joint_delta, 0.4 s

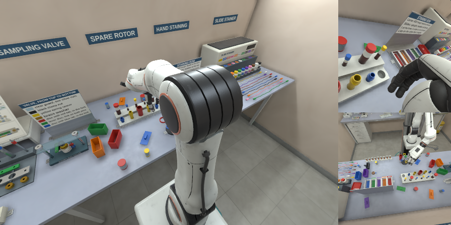R joints 4 3 115 -59 57 66, 578 -138 154, -2 -3 -100, 52 -86 1, 50, tips 21 31 177, 34 101 178, 9 102 178, -14 58 93, -30 55 85. Torso joints 433. Base. Head -32 45. Camera 11 113 702, 60 -37 -70, -52 -85 0

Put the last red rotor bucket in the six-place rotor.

R449593405518480498499t500500500i500500500m500500500r500499501l500500500 B500500500
